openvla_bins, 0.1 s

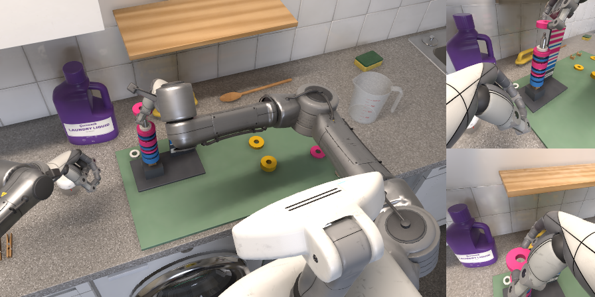R -210 -101 1076, -58 43 69, 19 -75 63, 25, tips 15 22 122, 17 77 123, 7 48 68, -11 46 60. L -315 81 1051, 56 52 65, 1 77 -64, 0, tips 18 -43 122, 20 -56 123, 7 -47 73, -10 -44 65. Camera 1054, 3 -64 -77

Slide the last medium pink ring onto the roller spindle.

128 130 130 136 129 128 25 128 128 128 128 128 128 128 128 128 128 128 128 128 128 128 128 128 128 1 128 128 128 128 128 128 128 128 128 128 128 128
